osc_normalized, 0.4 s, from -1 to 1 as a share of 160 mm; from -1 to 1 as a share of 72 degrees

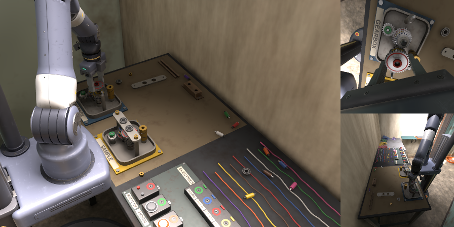R 293 322 118, 0 0 -100, 82 57 0, 55. Base. Camera -48 -752 939, 40 63 -67, 85 -53 1

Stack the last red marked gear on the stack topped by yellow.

[-0.001, 0.001, -0.133, 0.000, 0.000, 0.000, 0.17, 0.000, 0.000, 0.000]
